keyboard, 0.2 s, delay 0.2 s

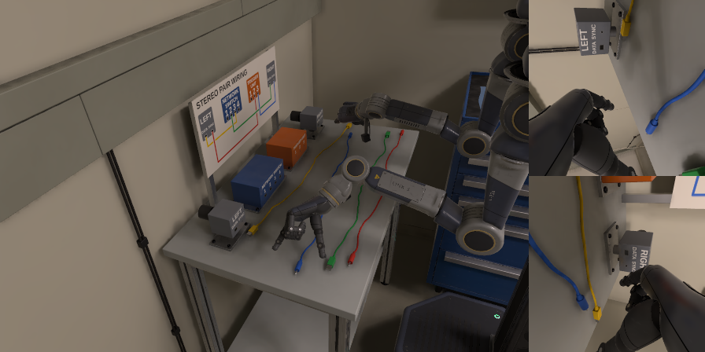R 271 674 1318, 29 64 71, -92 0 38, 72, tips 15 -12 123, 15 106 124, 6 44 75, -10 40 66, -21 39 60. L 21 673 666, -23 64 -73, 95 0 -30, 72, tips 15 12 123, 15 -106 124, 6 -44 74, -10 -40 66, -21 -39 60. Base. Camera 736, -5 56 83, 100 9 0

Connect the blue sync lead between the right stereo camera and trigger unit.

R> f4 x13 thumb 0 12 1 index 0 -11 1 L> f4 x13 thumb 0 -12 1 index 0 11 1
